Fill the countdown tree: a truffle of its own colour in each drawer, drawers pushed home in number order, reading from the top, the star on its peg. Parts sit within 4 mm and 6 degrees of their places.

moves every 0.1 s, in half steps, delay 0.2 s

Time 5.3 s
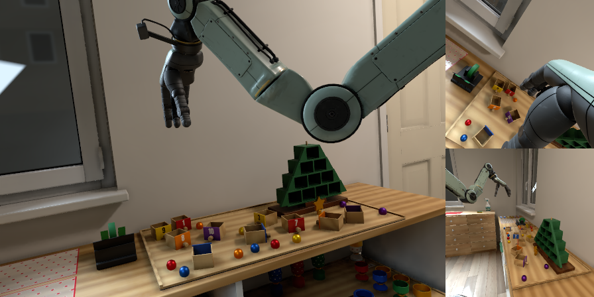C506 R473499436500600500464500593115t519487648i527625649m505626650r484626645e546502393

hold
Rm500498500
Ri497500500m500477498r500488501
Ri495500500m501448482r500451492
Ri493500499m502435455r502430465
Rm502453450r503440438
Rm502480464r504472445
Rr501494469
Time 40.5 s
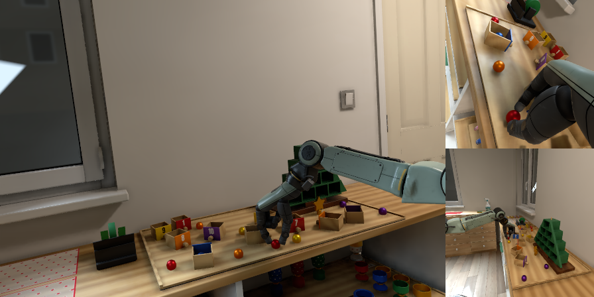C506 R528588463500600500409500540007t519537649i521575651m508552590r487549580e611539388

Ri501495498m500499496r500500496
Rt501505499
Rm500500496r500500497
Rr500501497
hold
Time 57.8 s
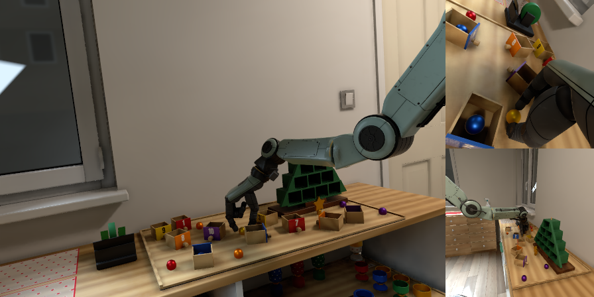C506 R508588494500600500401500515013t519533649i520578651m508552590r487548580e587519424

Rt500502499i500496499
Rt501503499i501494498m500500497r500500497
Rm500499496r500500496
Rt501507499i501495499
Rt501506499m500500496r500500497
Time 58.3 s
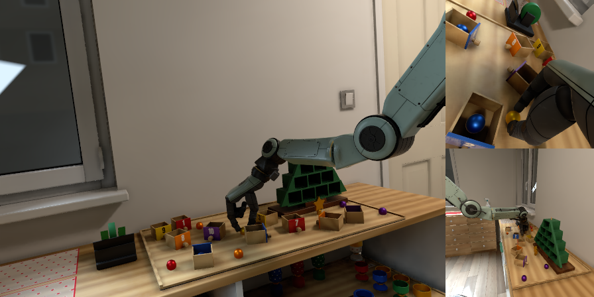C506 R508588494500600500401500515007t519536649i521572650m508553588r487548578e587519424

hold
Rm500501497r500501498
hold
R500498500
R500492500
R500482500497500500500
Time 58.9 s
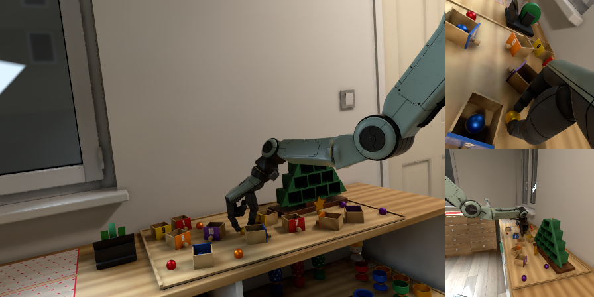C506 R508588494500600500401500515007t519537649i521573651m508553583r487549574e587519424

R501464501496502502500
R506450500496504502500
R517448491493508505500
R529452480490510508500
R543466458493506505500
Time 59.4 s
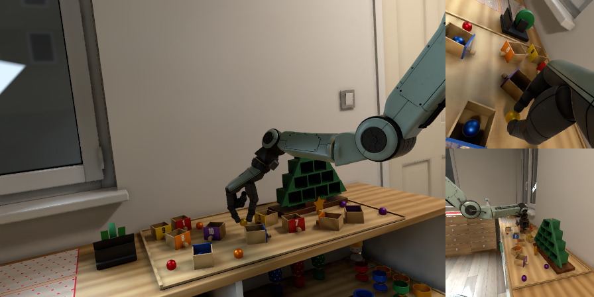C506 R509579494499600498402499517007t519537649i521573651m508553583r487549574e588519424

R552478442
R551488438503496497500
R544494443507490493500
R532496456507490493500
R521494473504494496500
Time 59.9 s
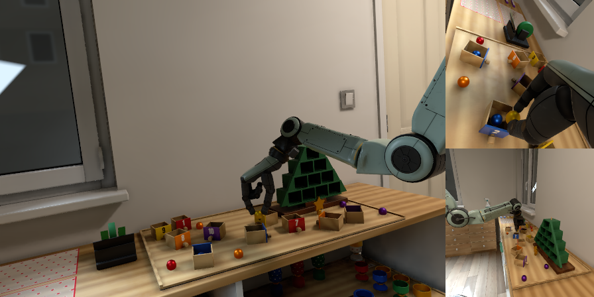C506 R521571481497600497402497519007t519537649i521573651m508553583r487549574e598529412

R511498488501496496500
R503500497
hold
hold
B500500502
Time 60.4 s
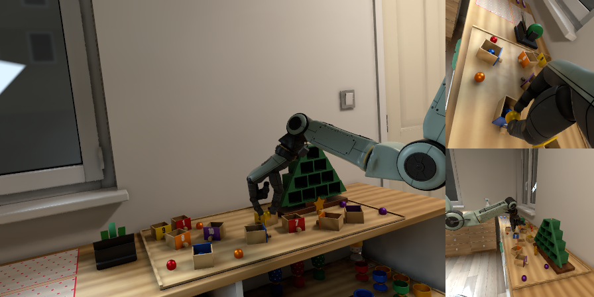C506 R525570476500600500401500515007t519537649i521573651m508553583r487549574e601533406

B500500508
B500500517
B500500526
R499500499 B500500533
R497500497 B500500540
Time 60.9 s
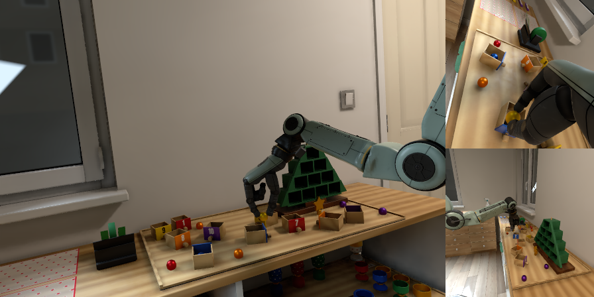C506 R521570472500600499401500512007t519537649i521573651m508553583r487549574e600532406

B500500547
B500500553
B500500558
B500500561
B500500563
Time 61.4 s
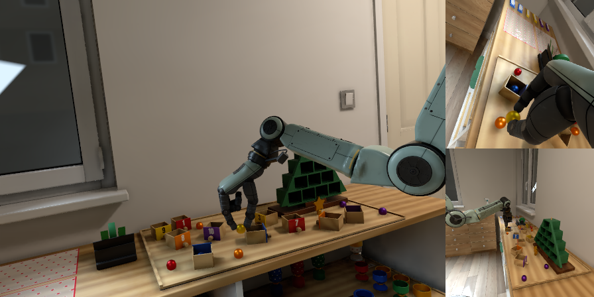C506 R502570451500600499400500494007t519537649i521573651m508553583r487549574e592532400

B500500564
B500500565
B500500564
B500500562
B500500558
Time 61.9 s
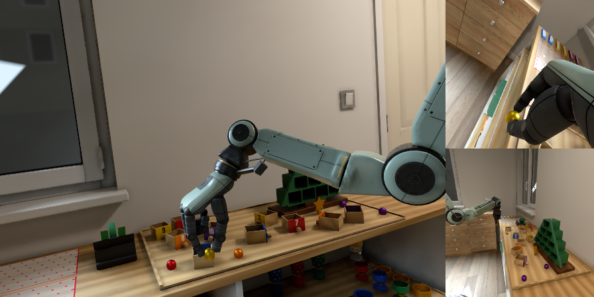C506 R482570416501600500405500470007t519537649i521573651m508553583r487549574e581532389

B500500553
B500500548
B500500542
B500500535
B500500527
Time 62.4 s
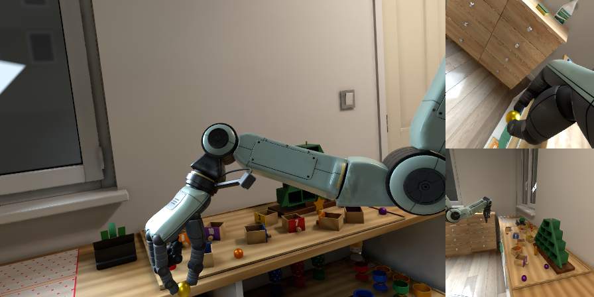C506 R472570384501600500413501451007t519537649i521573651m508553583r487549574e575532377

B500500519
R500500503 B500500510
R502500504 B502500505
B510500508
B521500516
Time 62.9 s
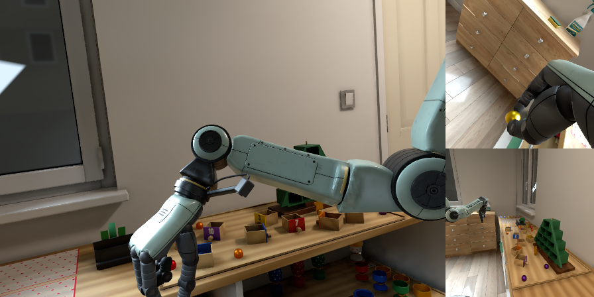C506 R470570372501600500417500444007t519537649i521573651m508553583r487549574e573532372

B533501525
R493504499 B542501533
B549502537
B553502541
B555502542
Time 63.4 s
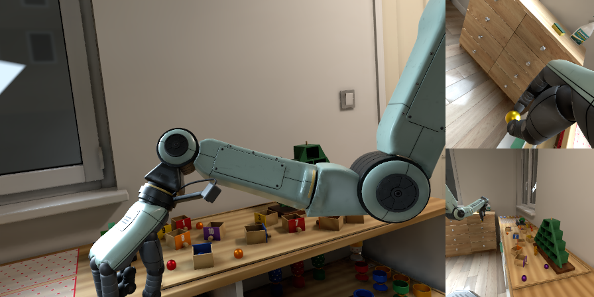C506 R454570364500600500422500437007t519537649i521573651m508553583r487549574e559533373

B554502541
Rt502506499r500500499 B551502539
B545501534
B536501527
B526501520
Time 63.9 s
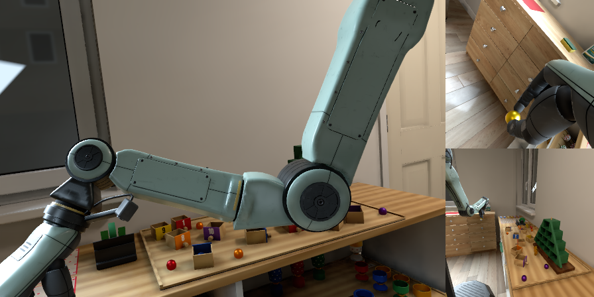C506 R427570347501600500433500426007t520537649i521573651m508553583r487549573e530532373

B514500511
R503498503
R503498503
hold
hold
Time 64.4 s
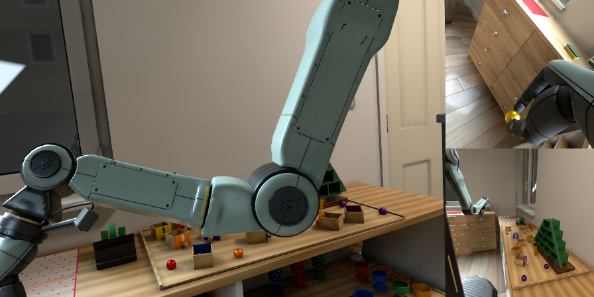C506 R419571341501600500437501422007t520537649i521573651m508553583r487549573e517532371

hold
hold
hold
hold
R500504500
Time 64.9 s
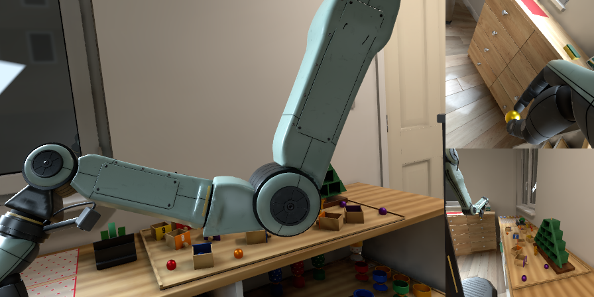C506 R419571341501600500437500422007t520537649i521573651m508553583r487549573e517532371

R500516500e500516500
R500532500e500534500
R500544500e500542500
R500550500e503542500
R500546500e503542500
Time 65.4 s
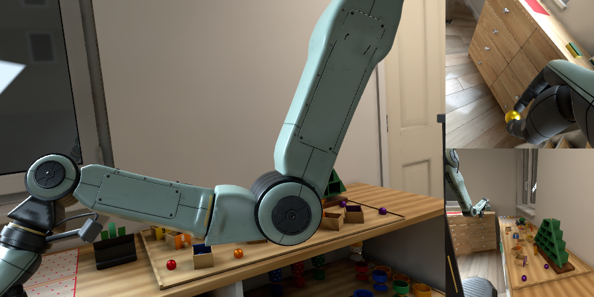C506 R419576341501600500437500422007t520537649i521573651m508553583r487549573e518536371

R500542500e500542500
R500540500e500542500
R500534500e500540500
R500518500t500505499e497532500
hold
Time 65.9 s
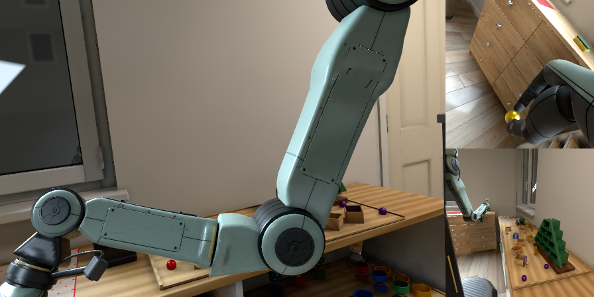C506 R419588341501600500437500422007t520537649i521573651m508553583r487549573e518548371

R500500500
hold
hold
hold
R503498514
R507492531
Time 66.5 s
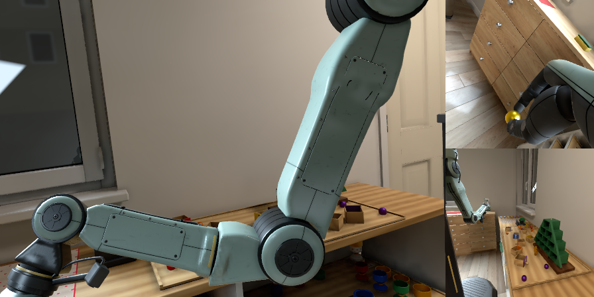C506 R419590341501600500437500422007t520537649i521573651m508553583r487549573e517552371

R512482549501500501500
R519472568
R525460585501500501500
R530450595501502501500
R534446599503508503500
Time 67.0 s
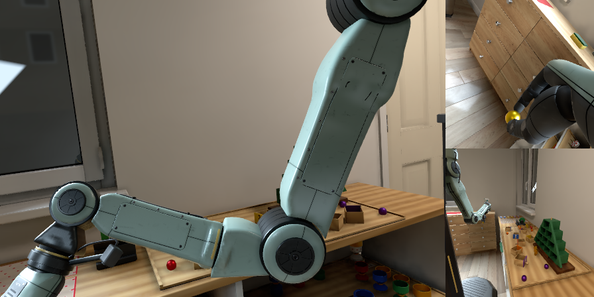C506 R422586351500600501437500422007t520537649i521573651m508553583r487549573e519553375

R534446599503512500500
R534444599503514500500
R533444600503516500500
R535446602503518500500
R533448603501522501500
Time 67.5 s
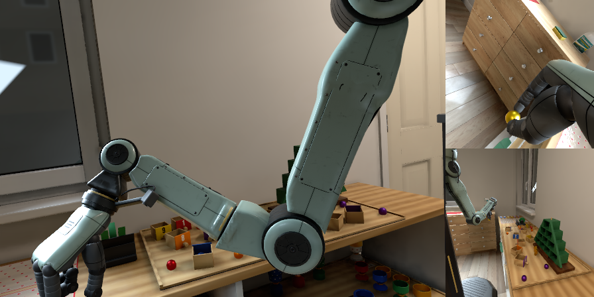C506 R431571378497600502431499428007t520537649i521573651m508553583r487549573e523553383

R529452605501524501500
R528456606503524500500
R525460609501526499500
R524466614500530500500
R518478617499532501500
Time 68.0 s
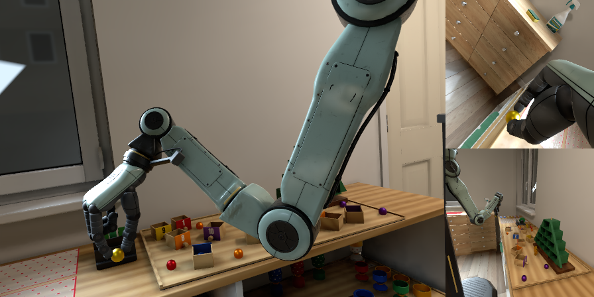C506 R439557407496600504418498443007t520537649i521573651m508553583r487549573e524552393

R514486618501534501500
R508496619500534500500
R506508619500534500500
R500518619500536500500
R496524618500534500500
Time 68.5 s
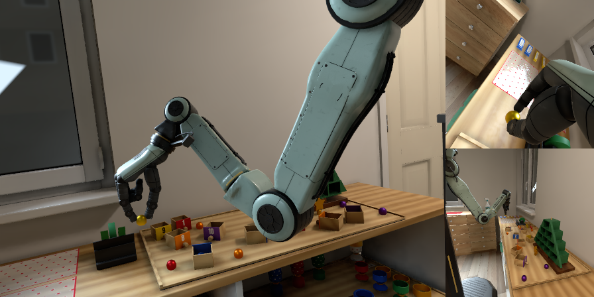C506 R444552439496600503405497470007t520537649i521573651m508553583r487549573e524549405

R493530615500532500500
R491536614500532500500
R490540612500530500500
R490544612500530500500
R488546611500528500500
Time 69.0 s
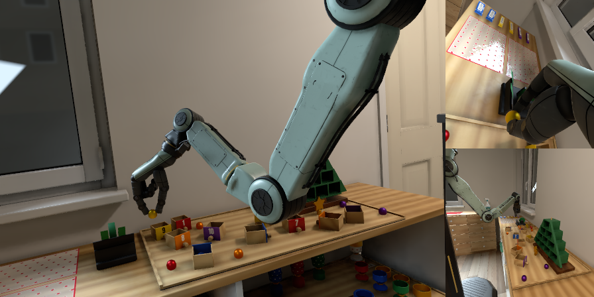C506 R443559471497600502400497501007t520537649i521573651m508553583r487549573e523544416

R488546605501528499500
R489544593501526499500
R490538577501522499500
R493528553501518499500
R496520531501514501500
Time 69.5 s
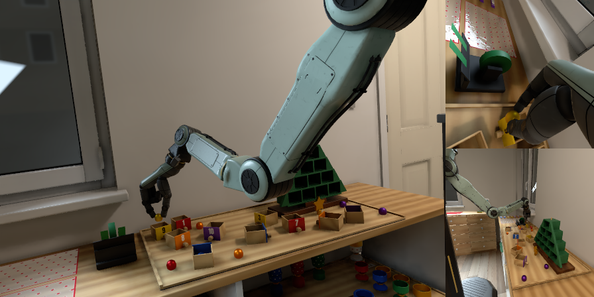C506 R441572500500600500404500527007t520537649i521573651m508553583r487549573e520535428

R498512514501508501500
R499502504
hold
hold
R497512500
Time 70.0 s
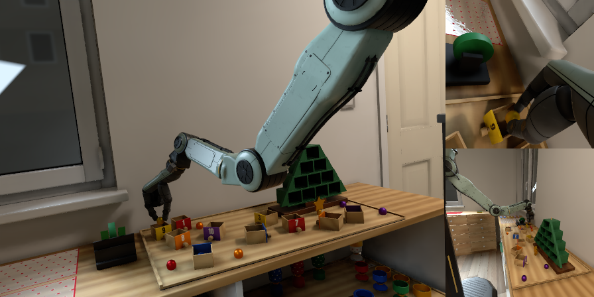C506 R440576508500600499407500537007t520537649i521573651m508553583r487549573e518531432

R497522500
R499526499
R499524499
R500520500
R500516500503502500500
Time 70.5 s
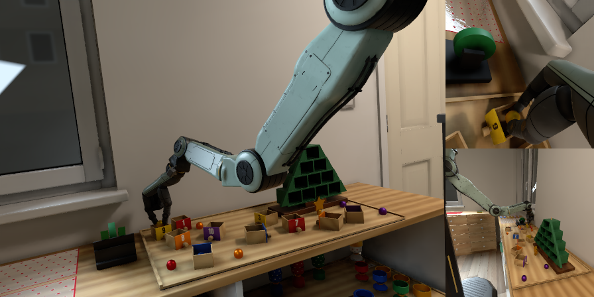C506 R439580508500600500407500537007t520537649i521573651m508553583r487549573e518531431

R500510500
hold
hold
Rt500504499i501496499
Rt500501500i500499500
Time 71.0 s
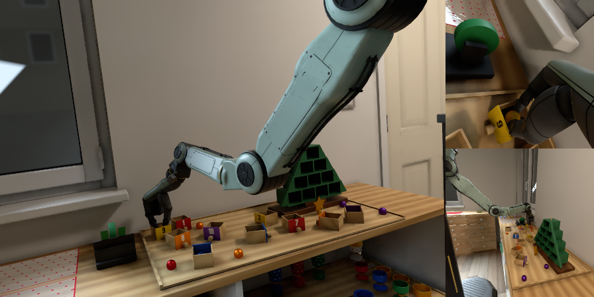C506 R439584508500600501407500537007t520537649i521573651m508553583r487549573e518532431

R500498500497498500500t500499500i500501500
hold
R500498500500500500500t500499500i500501500
Rt500498500i499503500m500500501r500500501
Rt500495500i499506500m500500502r500499503
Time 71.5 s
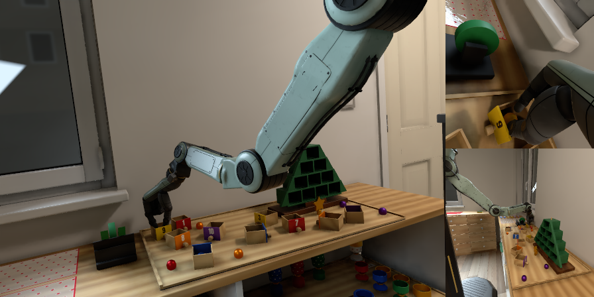C506 R439584508500600500407500537008t520536649i522573651m508553583r487549573e518532431

Rt500494499i499507499m500499504r500499504
Rm500499504r500499504
Rt500493500i499507500m500500504r500500503
Rt499493501i498508501r500500502
Rt499492501i498509501r500500502
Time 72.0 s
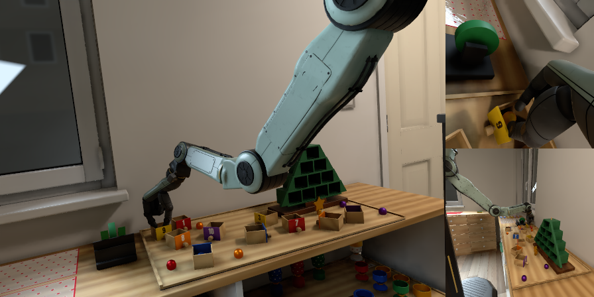C506 R439584508500600500407500537010t520535648i521575649m508552587r487548577e518532431

Rt499491501i498510501m500500501
Ri498510501
Rt499492502
Rt499499502i499502502
Rt500501501i500501501
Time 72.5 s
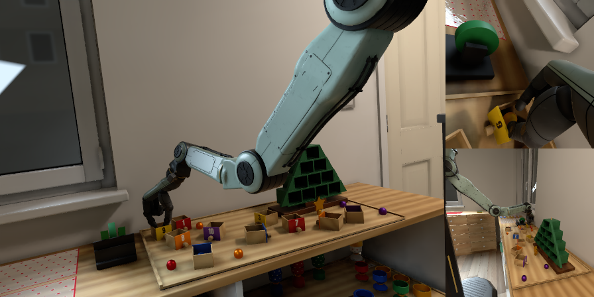C506 R439584508500600500407500537011t520535647i521576649m508552589r487548580e518532431

Rt500503500i500500501
Rt499504500i500497500
hold
Rt499500500i500501500
Rt500503499i500497499m500500498r500500498
